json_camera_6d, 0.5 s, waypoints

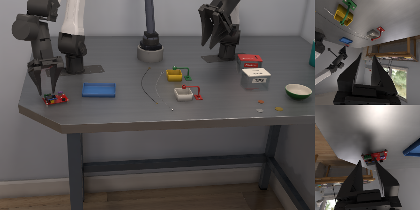R -336 -43 1298, 17 98 4, 89 -17 43, 36. L 164 -197 1392, -59 79 -15, 67 37 -64, 32. Camera 611, 5 -88 -46
{"right": {"position": [-0.336, -0.043, 1.298], "rotation": [-0.433, 0.042, 0.901, 0.886, -0.168, 0.433], "gripper": 0.036}, "left": {"position": [0.164, -0.197, 1.392], "rotation": [0.455, 0.481, 0.750, 0.669, 0.371, -0.644], "gripper": 0.032}}

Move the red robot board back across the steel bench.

{"right": {"position": [-0.345, -0.110, 1.264], "rotation": [-0.439, 0.072, 0.896, 0.886, -0.129, 0.445], "gripper": 0.036}, "left": {"position": [0.164, -0.197, 1.391], "rotation": [0.455, 0.482, 0.749, 0.669, 0.370, -0.644], "gripper": 0.032}}
